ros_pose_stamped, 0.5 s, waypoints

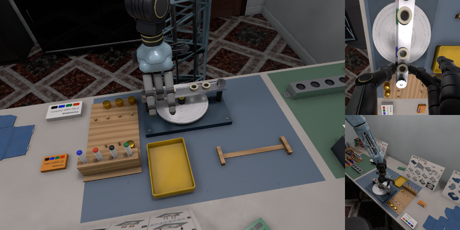R 480 -279 109, 5 -2 -100, 98 -19 5, 28, tips 0 -27 176, 30 96 176, 0 24 177, -30 95 176. Base. Camera 1010 -391 620, -62 18 -77, 34 94 -6
pose: {position: {x: 0.4800, y: -0.2789, z: 0.1091}, orientation: {x: 0.772, y: 0.635, z: 0.013, w: 0.021}}
gripper: {position: 0.0277}
thumb: {thumb_x: 0.0000, thumb_y: -0.0267, thumb_z: 0.1756}
index: {index_x: 0.0303, index_y: 0.0958, index_z: 0.1762}
middle: {middle_x: 0.0000, middle_y: 0.0243, middle_z: 0.1774}
ring: {ring_x: -0.0303, ring_y: 0.0950, ring_z: 0.1763}
base: {forward: 0.0000, left: 0.0000, turn_left: 0.000}

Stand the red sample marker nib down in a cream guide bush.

pose: {position: {x: 0.5071, y: -0.3192, z: 0.1441}, orientation: {x: 0.746, y: 0.665, z: 0.007, w: 0.036}}
gripper: {position: 0.0383}
thumb: {thumb_x: 0.0000, thumb_y: -0.0321, thumb_z: 0.1756}
index: {index_x: 0.0303, index_y: 0.1205, index_z: 0.1601}
middle: {middle_x: 0.0000, middle_y: 0.0292, middle_z: 0.1778}
ring: {ring_x: -0.0303, ring_y: 0.1221, ring_z: 0.1591}
